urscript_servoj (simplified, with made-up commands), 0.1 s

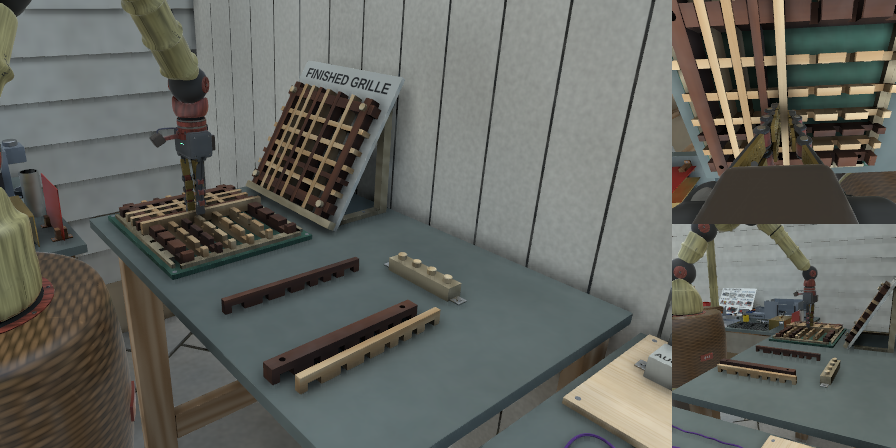R joints -61 32 28 78 0 42 40, 340 565 912, 0 -1 -100, 36 -93 1, 11. Torso joints 274. Base. Camera 277 -703 1386, 28 88 -39, 96 -29 2
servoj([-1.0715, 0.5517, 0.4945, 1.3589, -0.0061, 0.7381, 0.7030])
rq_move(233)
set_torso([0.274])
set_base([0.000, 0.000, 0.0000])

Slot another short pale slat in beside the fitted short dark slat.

servoj([-1.0701, 0.5491, 0.4980, 1.3639, -0.0053, 0.7297, 0.7005])
rq_move(255)
